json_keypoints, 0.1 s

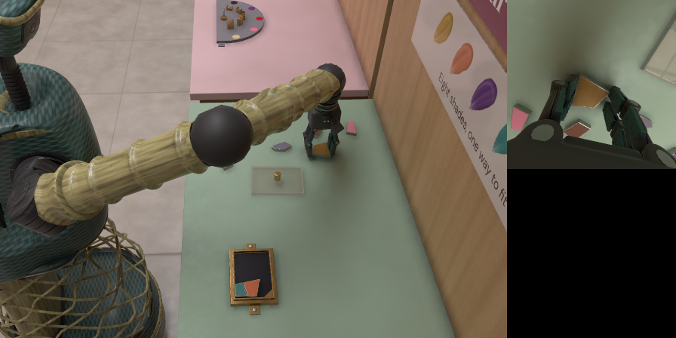R 811 -100 27, 0 0 -100, -99 13 -1, 54. Base. Camera 332 -1133 1052, 19 68 -71, 97 -25 1
{"arm": {"points": [810.2, -99.6, 147.4, 847.5, -105.0, 27.6, 773.9, -95.0, 27.2]}, "base": [0.0, 0.0, 0.000]}

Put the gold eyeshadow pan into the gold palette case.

{"arm": {"points": [806.3, -103.8, 173.0, 841.3, -107.4, 53.1, 772.5, -100.9, 52.8]}}
